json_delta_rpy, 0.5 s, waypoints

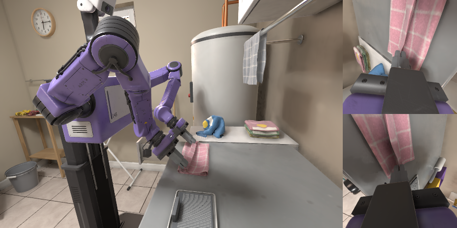R 422 -106 885, 72 -7 -69, 69 -6 72, 2. L 440 98 885, 72 -6 -69, -69 6 -72, 3. Base. Camera 508 -629 1222, -22 94 -25, 98 21 -6

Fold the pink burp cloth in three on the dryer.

{"right": {"position": {"x": -6.6, "y": 0.5, "z": -0.2}, "rotation": {"roll": -0.3, "pitch": -1.0, "yaw": 0.0}, "grip": 0.00}, "left": {"position": {"x": -7.2, "y": 0.6, "z": -0.2}, "rotation": {"roll": 0.2, "pitch": -0.6, "yaw": -0.1}, "grip": 0.00}}
